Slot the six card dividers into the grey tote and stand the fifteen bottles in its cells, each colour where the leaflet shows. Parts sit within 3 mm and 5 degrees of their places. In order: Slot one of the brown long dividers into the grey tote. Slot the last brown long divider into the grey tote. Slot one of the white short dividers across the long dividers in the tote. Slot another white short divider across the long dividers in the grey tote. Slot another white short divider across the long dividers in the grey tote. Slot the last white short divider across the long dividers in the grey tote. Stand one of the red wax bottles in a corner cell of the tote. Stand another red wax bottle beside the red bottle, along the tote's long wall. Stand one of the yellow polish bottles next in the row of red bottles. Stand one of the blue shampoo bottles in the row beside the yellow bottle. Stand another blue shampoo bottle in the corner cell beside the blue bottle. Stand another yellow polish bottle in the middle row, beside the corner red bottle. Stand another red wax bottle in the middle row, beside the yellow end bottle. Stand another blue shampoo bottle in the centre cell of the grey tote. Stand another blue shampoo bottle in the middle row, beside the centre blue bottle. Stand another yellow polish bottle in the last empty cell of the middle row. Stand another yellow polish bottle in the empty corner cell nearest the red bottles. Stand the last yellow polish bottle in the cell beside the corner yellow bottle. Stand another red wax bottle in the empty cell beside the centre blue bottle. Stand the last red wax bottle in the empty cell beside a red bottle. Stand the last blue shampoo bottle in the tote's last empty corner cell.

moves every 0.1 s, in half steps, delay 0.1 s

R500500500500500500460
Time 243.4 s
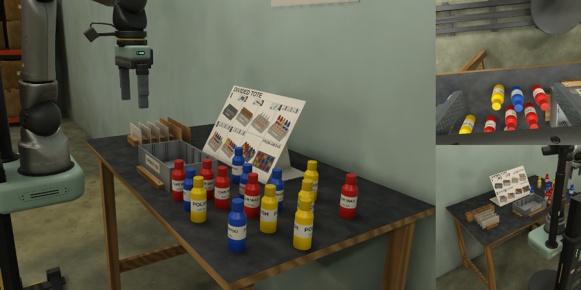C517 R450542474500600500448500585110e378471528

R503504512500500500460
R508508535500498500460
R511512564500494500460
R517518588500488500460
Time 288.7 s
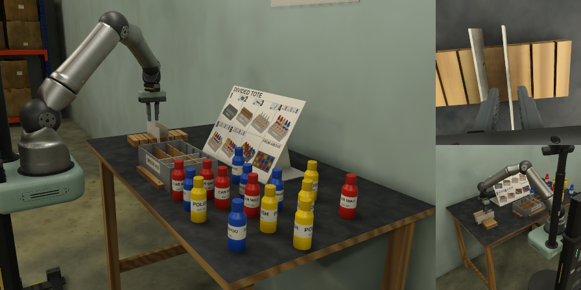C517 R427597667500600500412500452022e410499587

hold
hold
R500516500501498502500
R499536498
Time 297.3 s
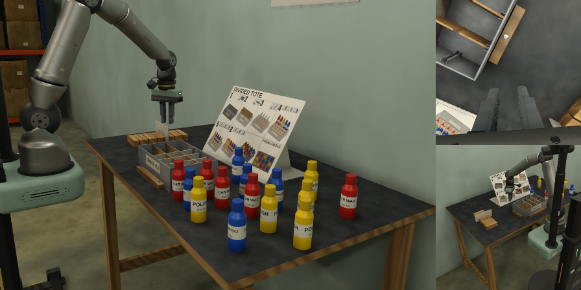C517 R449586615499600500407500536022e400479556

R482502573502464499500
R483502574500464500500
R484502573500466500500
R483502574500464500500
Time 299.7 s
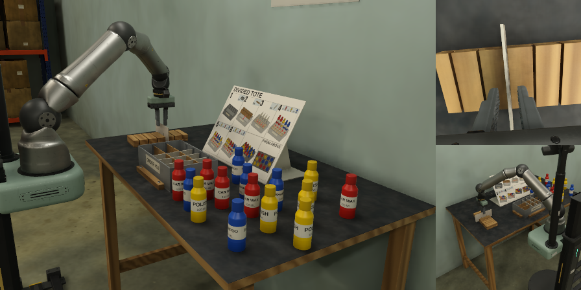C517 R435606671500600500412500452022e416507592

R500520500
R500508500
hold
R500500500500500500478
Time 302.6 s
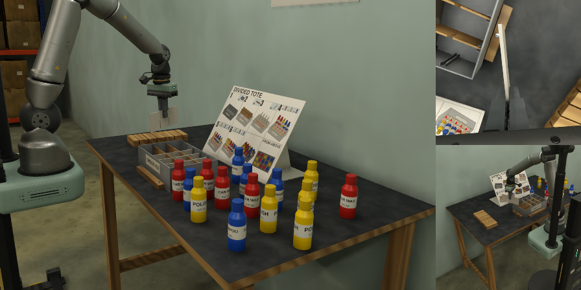C517 R447580610504600504417501555002e391475552

R513494430501536502500
R512498429500536500500
R514504428502534499500
R513516430502526499500
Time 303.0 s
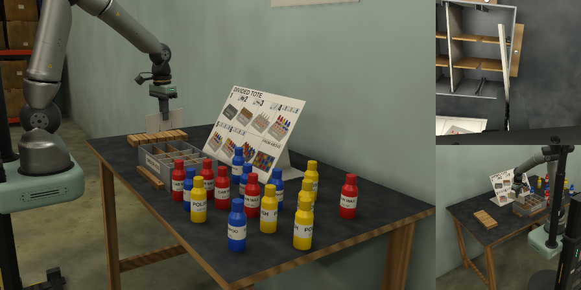C517 R450579594504600503435500576002e385473547

R511526439500518500500
R507528465499510498500
R503528489
R500518500
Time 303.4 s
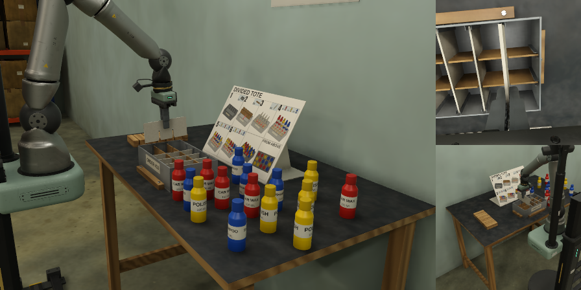C517 R452585581506600503448500585002e386473545

R500506500
hold
hold
R501510502
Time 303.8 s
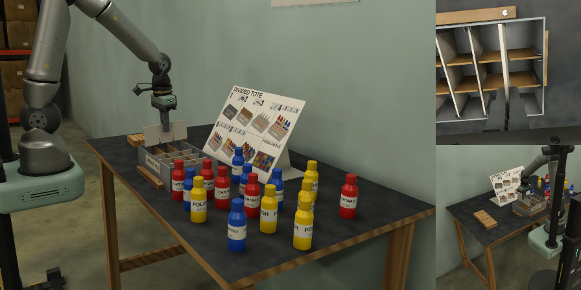C517 R452586581506600503448500585002e386473545

R500520500
R499522498
R496516498
R497514499
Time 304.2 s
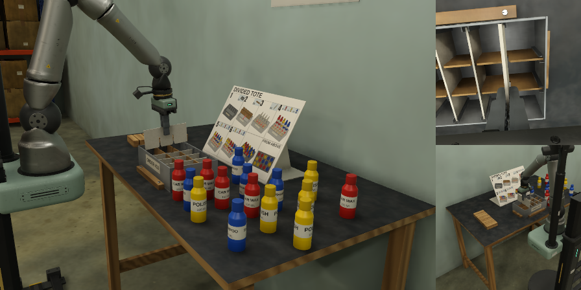C517 R452590581506600503448500585002e388473546

R500514500
R501516502498500504500
R501522502497500507500
R504532502495500508500
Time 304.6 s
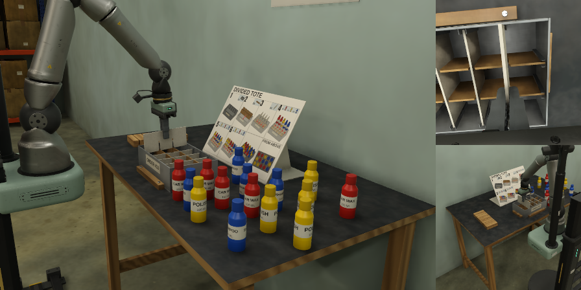C517 R452594581504600502448500585002e392475547

R503538501495500508500e545516507
R503546501
R500548500
R498542501
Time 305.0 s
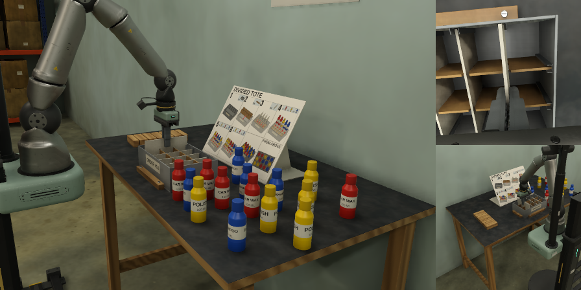C517 R453603581499600500448500585002e402478550

R500532500
R500522500
R500512500
R500504500
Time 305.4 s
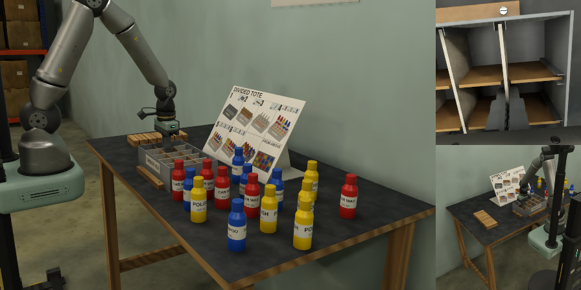C517 R453609582500600500448500585002e405480551

R500502500
hold
hold
R500502500501500502520
hold
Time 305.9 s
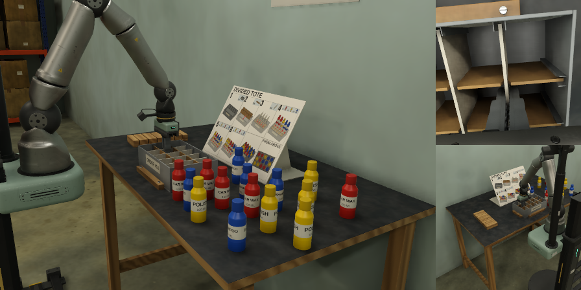C517 R453610582500600500448500585002e405480551

R500500500498500501500
hold
R500490500
R500476500
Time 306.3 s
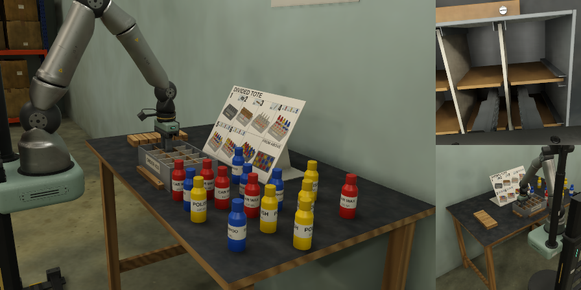C517 R453610582499600500448500585022e405480551

R500454500
R500432500
R500424500
R500432500
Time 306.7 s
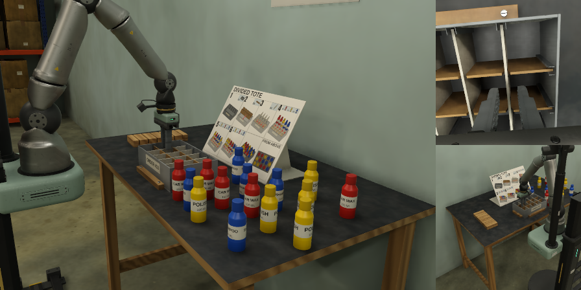C517 R453598582500600500448500585022e395476548

R500448500
R500464500
R500480500
hold
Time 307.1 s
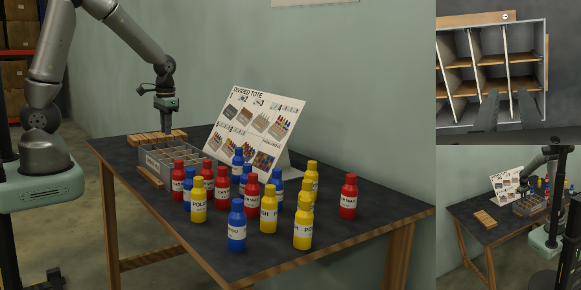C517 R453587581500600500448500585022e390474546

hold
hold
B500498500
B500491500
B500481500
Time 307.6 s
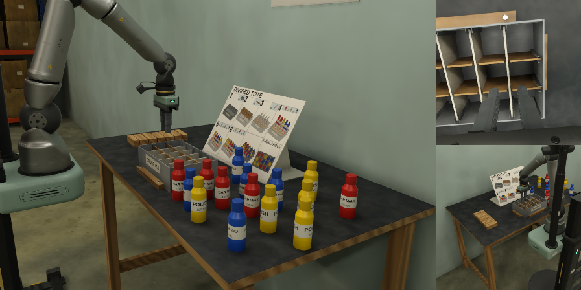C517 R453587581499600500448500585022e390474546

B500471500
B500462500
B500454500
B500447500
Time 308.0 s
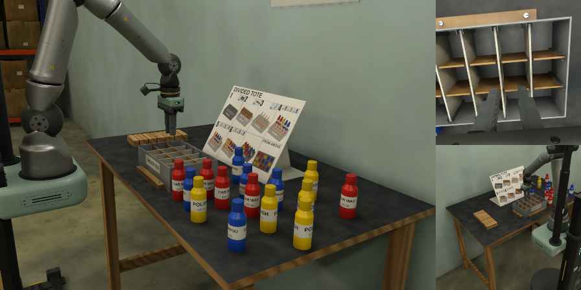C517 R460587569500600500448500585022e399474531

B500442500
B500438500
B500435500
B500434500
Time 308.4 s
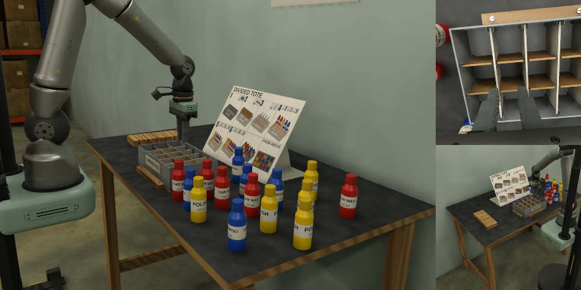C517 R474587546499600500448500585022e413474507

B501434500
B501435500
B499439500
B500444500
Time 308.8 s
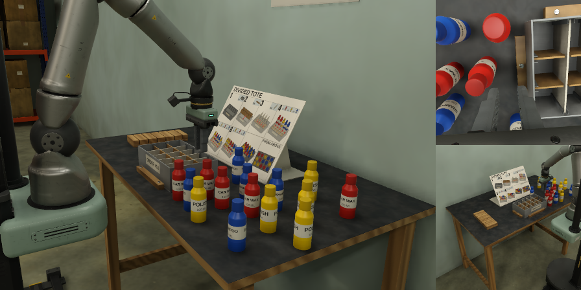C517 R490587521499600500448500585022e429474483

B501449500
B500456500
B500464500
B500473500
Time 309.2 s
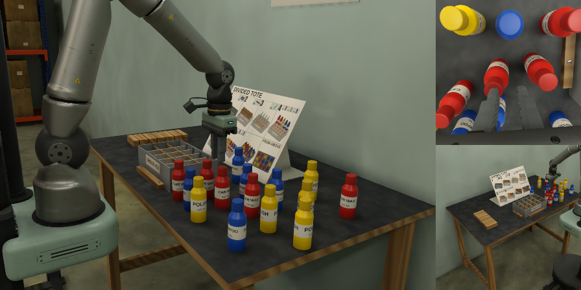C517 R500587504499600500448500585022e437474469

B500483500
B500493500
hold
hold
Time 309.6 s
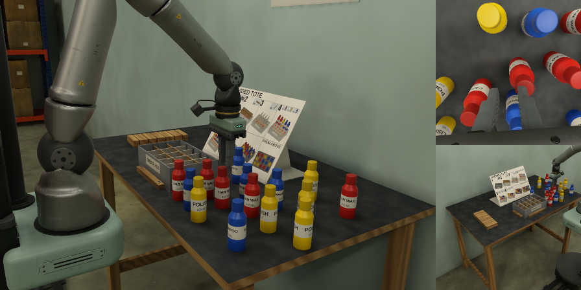C517 R504587497499600500448500585022e442474462

hold
hold
R496486509500500500520
R493474519
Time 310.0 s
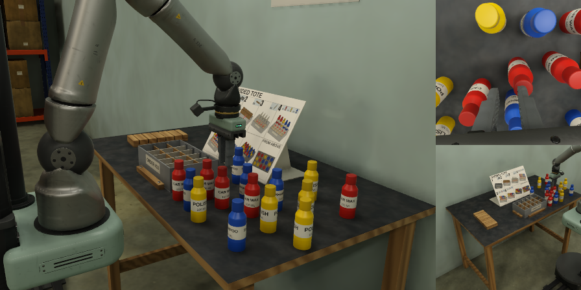C517 R504586498499600500448500585022e441474462

R492484521
R493502519
R495516510
R498522504
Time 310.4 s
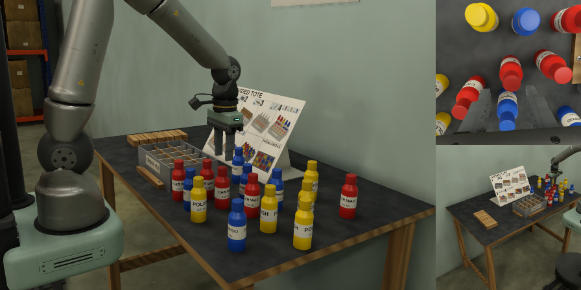C517 R503584502499600500448500585042e440474462

R500516500
hold
hold
hold
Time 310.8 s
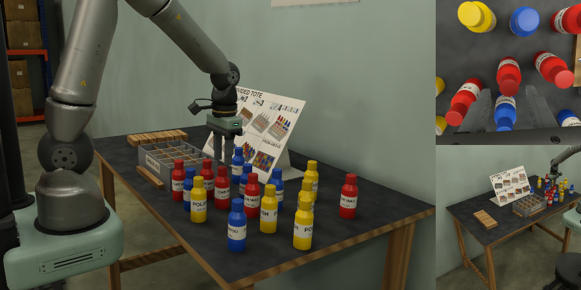C517 R502587502499600500447500585042e442474463

R501516502
R501530502
R501536502
R500532500
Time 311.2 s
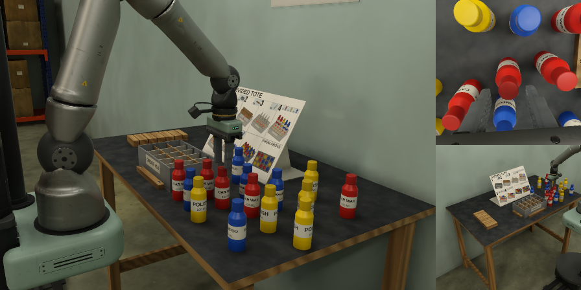C517 R503591502499600500448500585042e445475464

R499524498
R500512500
hold
hold
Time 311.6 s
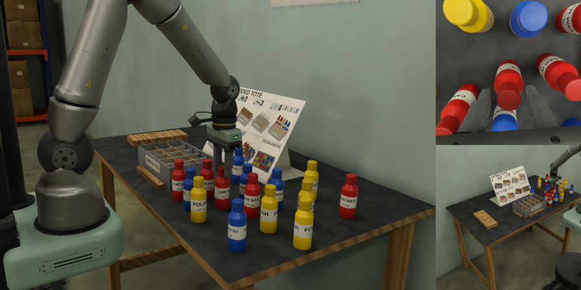C517 R502596502499600500447500585042e447476465

R500500500502500499460
R500500500502500499460
R500500500500500500469
hold
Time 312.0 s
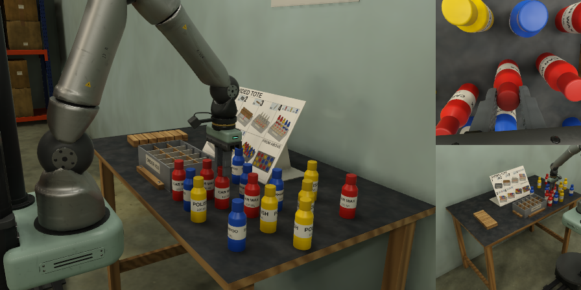C517 R502596502500600501448499585025e447476465

R500496500
R500478500
R500452500
R499424503
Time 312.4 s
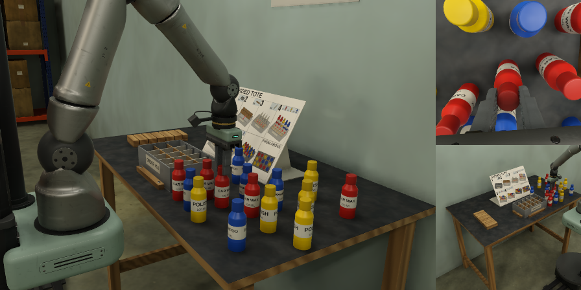C517 R502592502500600500448500585025e444475464

R498404508
R496394517
R494396525
R491408543
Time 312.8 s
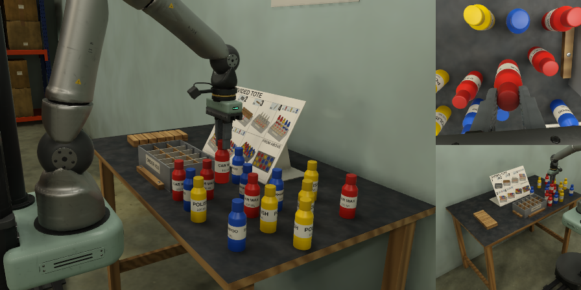C517 R502571505500600500447500585025e433472461

R488426560
R481454575
R477482588
R471500598
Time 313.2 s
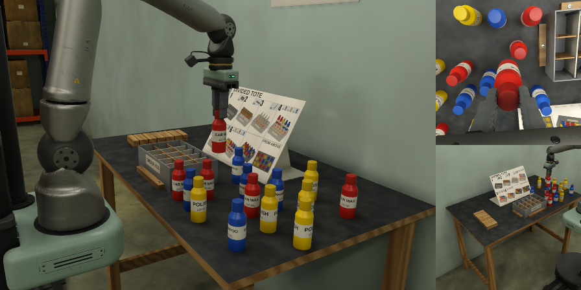C517 R498557519500600500448500585025e434472464

R467508603
R462510601
R461510600
R458508599
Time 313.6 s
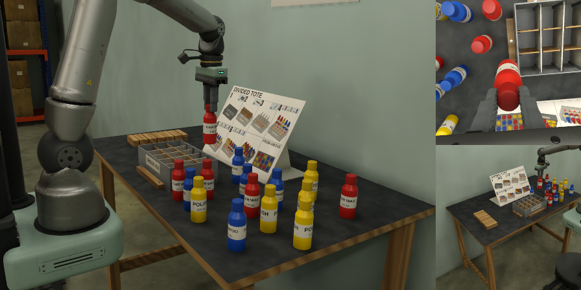C517 R491559542500600500448500585025e440475473

R455508599500500500500
R452510596
R450510594
R447508592
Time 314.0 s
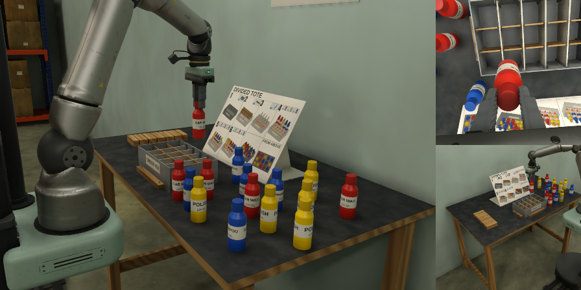C517 R482560561500600499448500585025e444479482

R442510593
R443512590
R442518585e506536562
R450530571
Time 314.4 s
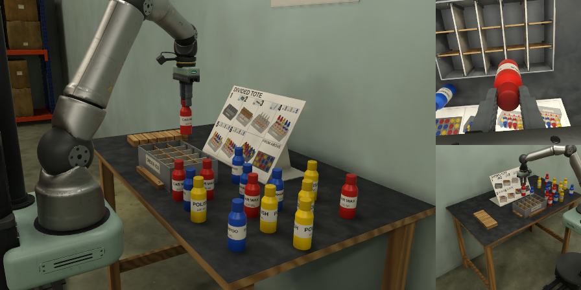C517 R469563582500600499448500585025e446486496

R460540553
R477538528
R494530509
R500516500
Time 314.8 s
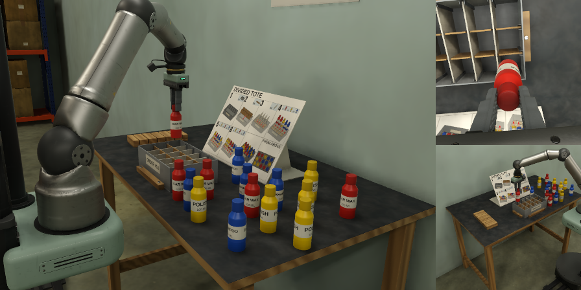C517 R460571594500600500448500585025e446493507

hold
hold
hold
R500520500
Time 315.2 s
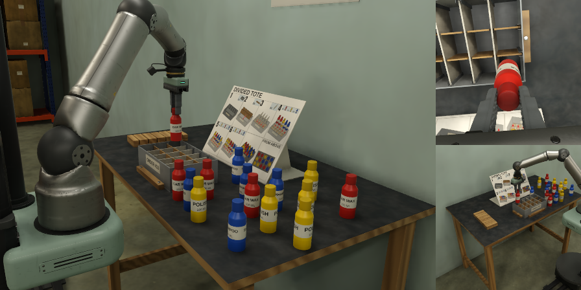C517 R460573594500600500448500585025e447493507

R501544502
R501566502
R500574500
R500568500
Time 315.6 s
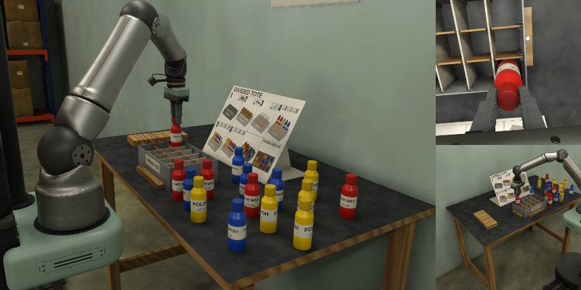C517 R460586594500600500447500585025e448496510

R500554500
R499534498
R500516500
hold
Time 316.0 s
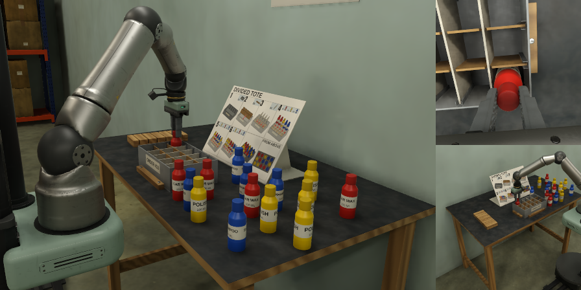C517 R460594594500600500448500585025e449499512

hold
hold
R500500500500500500517
hold
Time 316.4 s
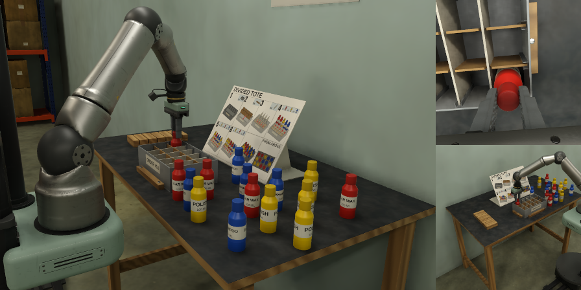C517 R460595594500600500448500585042e449499512

hold
hold
R499490498
R501470497
R503450486
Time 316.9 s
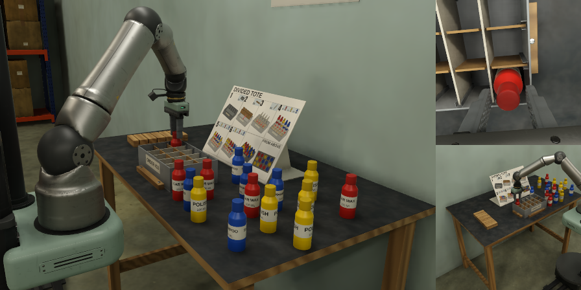C517 R460593594500600500448500585042e449498511

R505434466
R506434442
R510446421
R512462410
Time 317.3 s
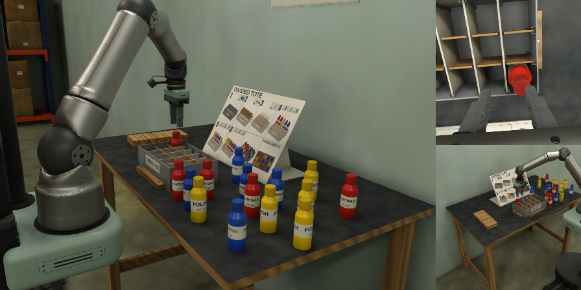C517 R461581586500600500448500585042e447490503

R512476403
R513486400
R513494400
R513498400
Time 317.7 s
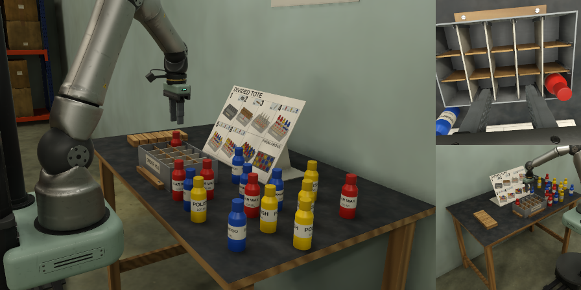C517 R464575565500600500448500585042e441479486

R513502400
R515504399
R513508400
R513512400
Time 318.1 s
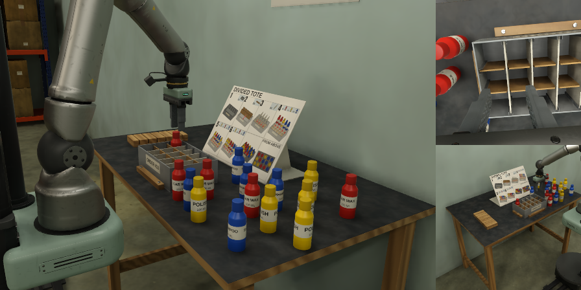C517 R467575543500600500448500585042e433473471

R514518402
R512528413
R509538428
R505540452
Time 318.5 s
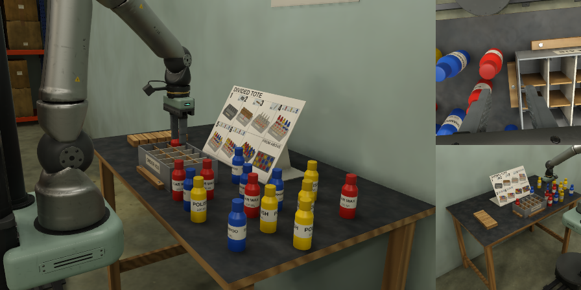C517 R470581520500600500448500585042e424471461

R502532477
R500522493
hold
hold
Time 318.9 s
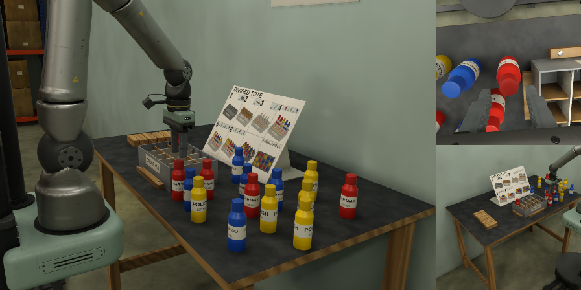C517 R471587515500600500448500585042e425471462

hold
hold
R501516502
R502532503
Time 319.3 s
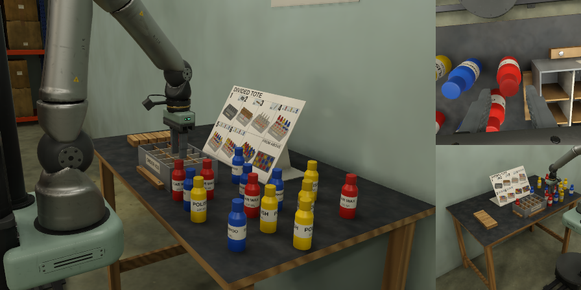C517 R471588515500600500448500585042e426471462

R501538502
R498534501
R500522500
R500512500
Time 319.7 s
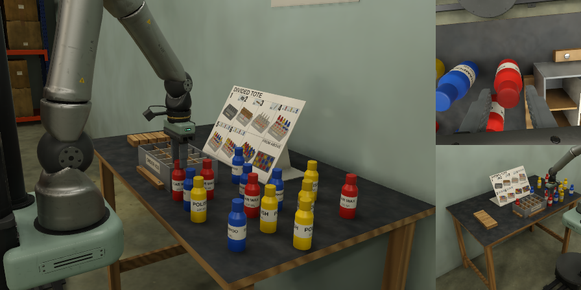C517 R471595515500600500448500585042e432472466

hold
hold
R500500500500500500460
R500500500500500500460
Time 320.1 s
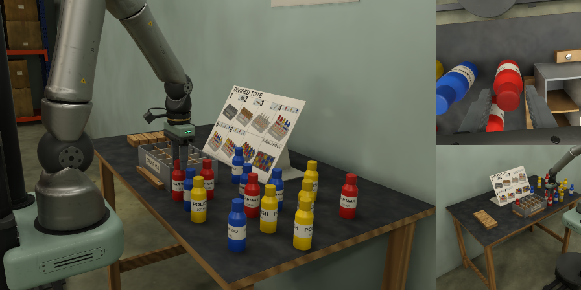C517 R471596515500600500448500585031e432472466

R500500500500500500469
hold
R500496500
R500478500
R501456502
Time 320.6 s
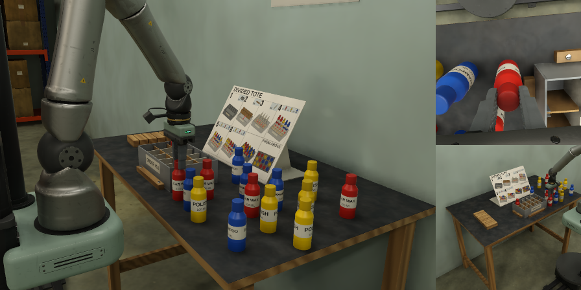C517 R471596515500600500448500585025e432472466

R499430506
R500410514
R500404526
R498410542
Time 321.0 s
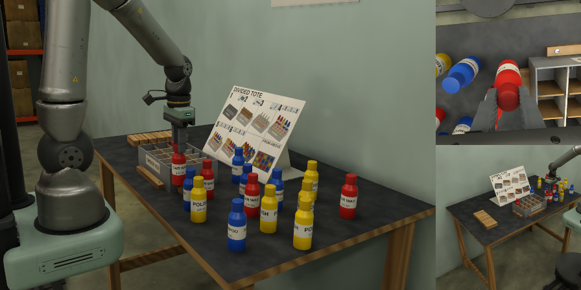C517 R471578517500600500448500585025e421470459

R496430561
R496452578
R498476591
R494492600
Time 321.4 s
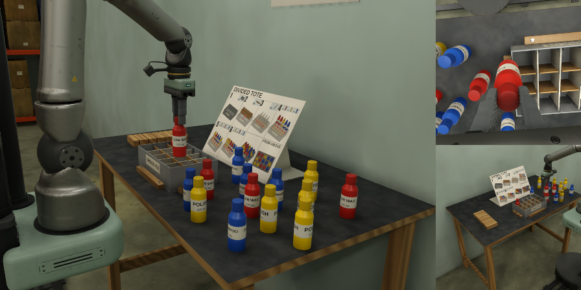C517 R470564532500600499448500585025e426471464

R495500605
R495500605e560524559
R493500603
R495500602
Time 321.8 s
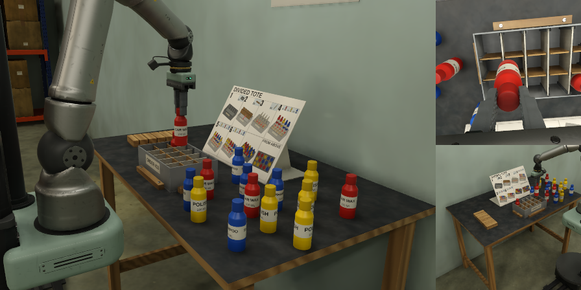C517 R469564552500600499447501585025e436475474

R493504603
R495510598
R495524579
R498534558
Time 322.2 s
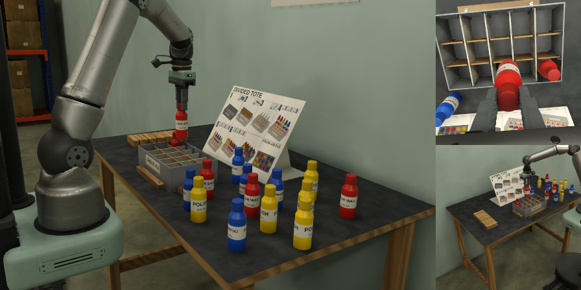C517 R468566577500600499448500585025e447485494

R498534532
R499528510
R500514500
hold
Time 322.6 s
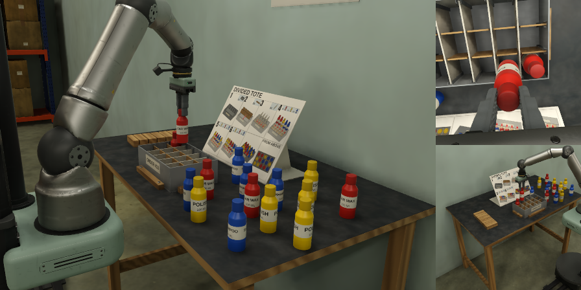C517 R467572583500600500448500585025e448488499

hold
R501522497
R501546497
R500566500
